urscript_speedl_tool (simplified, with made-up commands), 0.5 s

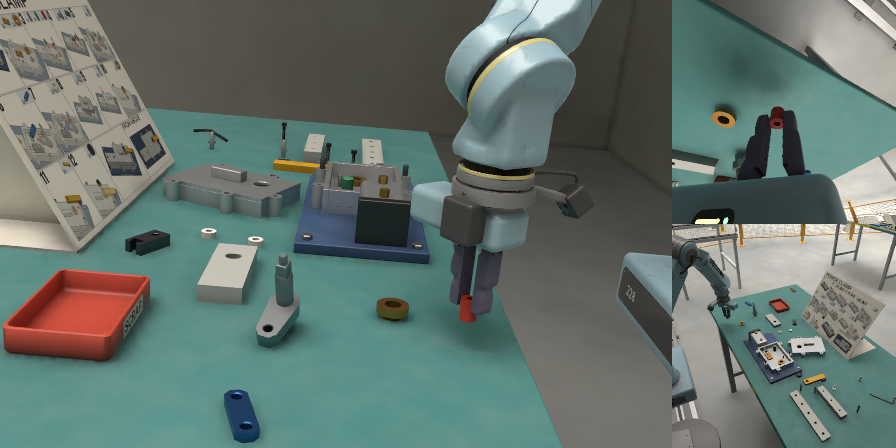R 147 262 620, 1 100 0, 60 0 -80, 15. Base. Camera 317, 3 31 95, 100 -8 0

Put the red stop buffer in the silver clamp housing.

speedl(in_tool([0.076, -0.192, -0.098, 0.00, -0.01, 0.32]), a=5)
rq_move(222)
set_base([0.000, 0.000, 0.000])
